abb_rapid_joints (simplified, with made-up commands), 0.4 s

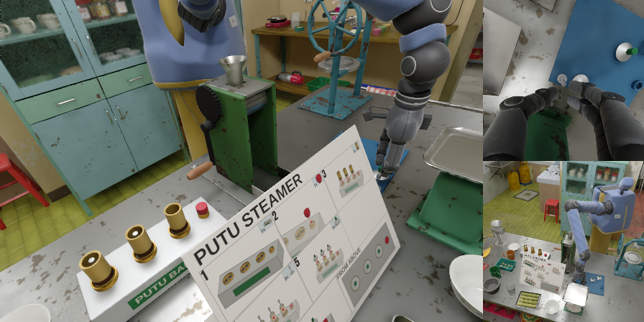R joints -40 126 6 90 -49 31 38, 688 -721 98, -2 8 -100, 23 97 7, 17, tips 0 -20 176, 15 19 178, -15 19 178. Torso joints 646. Base. Camera 469 -1295 529, -23 77 -59, 97 20 -11
MoveAbsJ [-40.1,125.5,5.6,89.5,-48.9,31.1,38.0], v10, fine, tool0;
g_MoveTo 16.6;
Set_thumb [0.0,-20.1,176.4];
Set_index [15.2,19.1,178.3];
Set_middle [-15.2,18.8,178.1];
Set_torso [645.7];
Set_base [0.0,0.0,0.0];

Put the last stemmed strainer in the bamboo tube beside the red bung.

MoveAbsJ [-42.5,124.9,6.4,89.5,-47.3,29.6,38.6], v80, fine, tool0;
g_MoveTo 7.9;
Set_thumb [0.0,-16.1,176.4];
Set_index [15.2,14.1,178.3];
Set_middle [-15.2,13.8,178.1];
